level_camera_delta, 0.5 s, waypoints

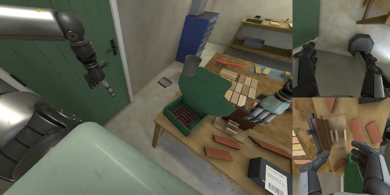R 561 458 253, 0 100 1, -66 1 -75, 57, tips 0 -40 145, 23 34 146, 0 34 146, -23 34 146. L -248 402 390, 0 100 0, 86 0 -50, 126, tips 0 76 145, 23 -74 147, 0 -74 147, -23 -74 147. Base. Camera 671, 0 77 63, 100 0 0

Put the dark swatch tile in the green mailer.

R563512549501498499502t500501500i500503500m500503500r500503500 L500501501 B500500500
